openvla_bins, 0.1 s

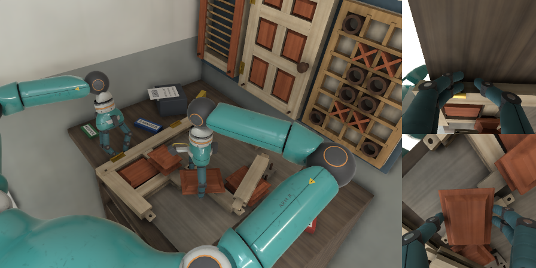R -8 127 866, -5 76 65, -16 -65 75, 84, tips 0 -53 146, 12 49 147, -12 48 147. L -268 54 1011, 18 88 44, 70 -43 57, 18, tips 0 18 146, 12 -17 147, -12 -17 146. Base. Camera 742, 6 -76 -65

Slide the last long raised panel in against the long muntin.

122 136 118 129 108 112 141 128 128 128 128 128 128 128 128 128 128 128 128 128 128 128 36 128 128 128 128 128 128 128 128 128 128 128 128
